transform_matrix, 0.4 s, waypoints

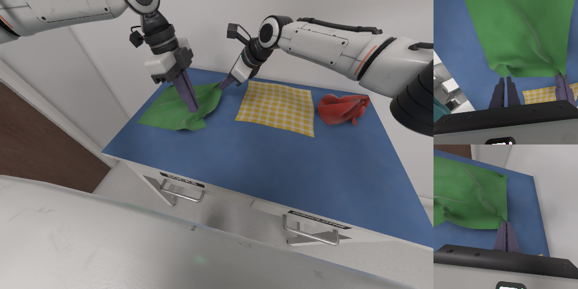R 651 123 814, 31 53 -79, 95 -20 23, 2. L 477 177 839, 0 -27 -96, 100 -8 2, 8. Base. Head 14 54. Camera 141 18 1145, 57 14 -81, 25 -97 0
right matrix: 0.038 0.951 0.307 0.651 0.822 -0.205 0.532 0.123 0.569 0.232 -0.789 0.814; gripper: 0.002
left matrix: 0.085 0.996 0.001 0.477 0.958 -0.081 -0.275 0.177 -0.274 0.024 -0.961 0.839; gripper: 0.008
base: 0.000 0.000 0.000
head: 0.248 0.948

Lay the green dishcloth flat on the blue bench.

right matrix: 0.038 0.951 0.307 0.652 0.822 -0.205 0.532 0.123 0.569 0.232 -0.789 0.814; gripper: 0.003
left matrix: 0.002 1.000 0.001 0.467 0.952 -0.002 -0.307 0.162 -0.307 0.002 -0.952 0.822; gripper: 0.005
head: 0.247 0.948
